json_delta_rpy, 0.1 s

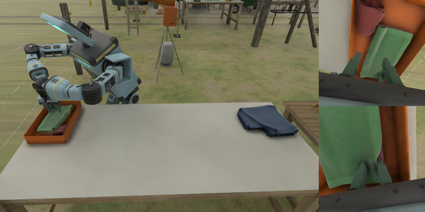R 426 -69 38, -3 16 -99, 74 -66 -13, 26. L 477 138 163, -11 -13 -99, 74 -67 1, 50. Base. Camera 730 1313 931, -58 -57 -58, -71 71 1

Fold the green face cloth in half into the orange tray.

{"right": {"position": {"x": -0.9, "y": 0.9, "z": 0.6}, "rotation": {"roll": -1.3, "pitch": -1.3, "yaw": 0.0}, "grip": 0.21}}
